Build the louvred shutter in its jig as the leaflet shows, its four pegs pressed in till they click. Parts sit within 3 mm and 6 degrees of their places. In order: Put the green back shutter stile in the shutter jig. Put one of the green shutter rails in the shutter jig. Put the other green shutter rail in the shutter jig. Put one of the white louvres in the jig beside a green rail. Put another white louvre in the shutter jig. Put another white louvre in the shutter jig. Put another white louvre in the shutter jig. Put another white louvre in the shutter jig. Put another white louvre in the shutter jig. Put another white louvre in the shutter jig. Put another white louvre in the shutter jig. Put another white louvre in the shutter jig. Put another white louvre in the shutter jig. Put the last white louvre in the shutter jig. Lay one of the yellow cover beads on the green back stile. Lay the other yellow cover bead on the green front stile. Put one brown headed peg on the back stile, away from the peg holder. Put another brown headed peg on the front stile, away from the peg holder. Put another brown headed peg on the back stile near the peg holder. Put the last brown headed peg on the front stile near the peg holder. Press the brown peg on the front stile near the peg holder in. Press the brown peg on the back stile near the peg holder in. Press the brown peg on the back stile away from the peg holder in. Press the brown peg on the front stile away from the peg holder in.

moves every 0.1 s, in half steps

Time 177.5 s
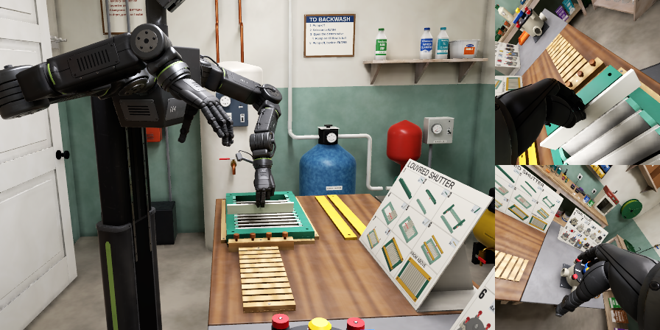C513 R479536450500600500595500468080t513490603i518589604m503590605r489590602l476588586e385513462 L507612589499596527493473596000t513466604i519454605m506454605r491466548l482466543e515531666

L507506649542500504500r500499499l500499500
L507508649542500504500
L507508649544500505500
L507508649542500504500
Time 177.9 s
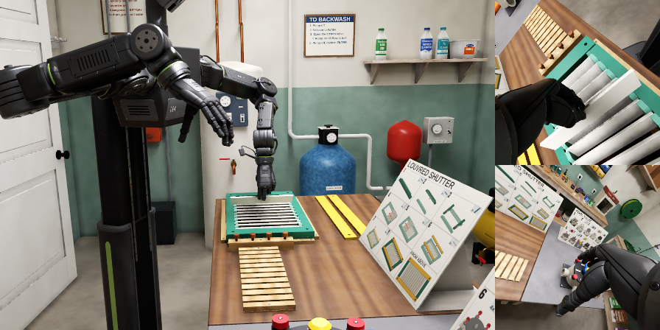C513 R479536451500600500595500468080t513490603i518589604m503590605r489590602l476588586e385513462 L508613610497589545493455589000t513466604i519454605m506454605r491465547l482465543e510525677

L504510649541500505500e471470545
L503522644534500503500
L500532636527500502500
L497538615
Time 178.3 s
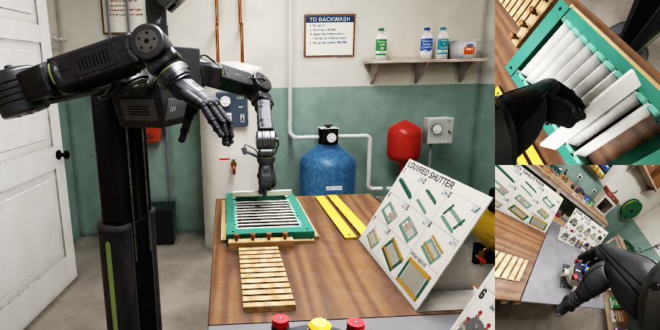C513 R479536451500600500595500468080t513490603i518589604m503590605r489590602l476588586e385513462 L509614634496578563494437578000t513466604i519454605m506454605r491465547l482465543e505521684

L494534586
L495522552
L497510525
hold
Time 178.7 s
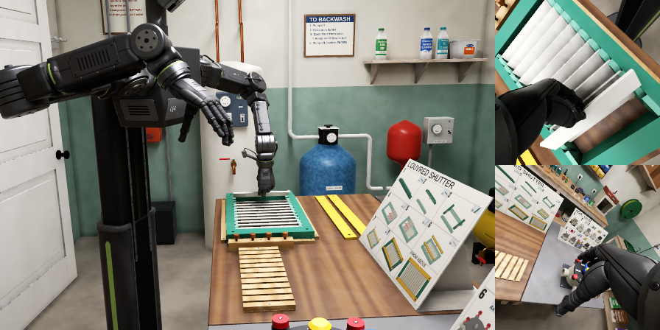C513 R479536451500600500595500468080t513490603i518589604m503590605r489590602l476588586e385513462 L509620648495575567495433574000t513466604i519454605m506454605r491465547l482465543e500520688

hold
L499500501
hold
L497502506499498501500
